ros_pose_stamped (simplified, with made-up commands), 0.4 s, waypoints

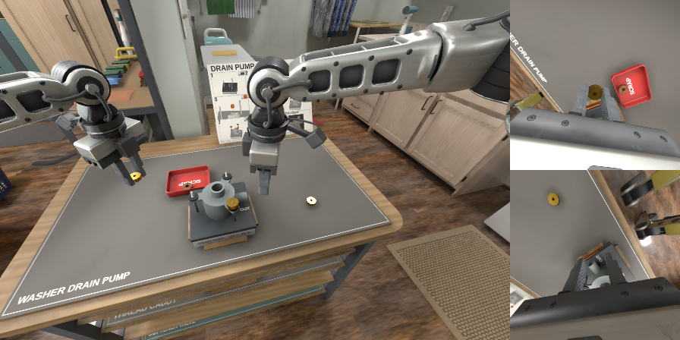R 416 -90 158, 0 0 -100, -95 33 0, 36. L 499 204 148, 1 0 -100, 83 -55 0, 23. Base. Camera 122 -15 464, 73 -13 -67, -18 -98 0
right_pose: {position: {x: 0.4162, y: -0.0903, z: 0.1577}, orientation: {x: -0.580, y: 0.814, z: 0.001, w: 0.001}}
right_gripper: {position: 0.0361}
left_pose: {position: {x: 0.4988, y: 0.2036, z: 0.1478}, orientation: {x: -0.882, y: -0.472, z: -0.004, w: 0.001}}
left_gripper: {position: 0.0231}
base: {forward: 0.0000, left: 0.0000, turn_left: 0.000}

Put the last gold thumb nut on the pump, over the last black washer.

right_pose: {position: {x: 0.4291, y: -0.1526, z: 0.1474}, orientation: {x: -0.862, y: 0.506, z: 0.000, w: -0.001}}
left_pose: {position: {x: 0.4738, y: 0.1446, z: 0.1631}, orientation: {x: -0.588, y: -0.809, z: -0.002, w: -0.001}}
left_gripper: {position: 0.0000}
base: {forward: -0.0002, left: 0.0000, turn_left: 0.000}
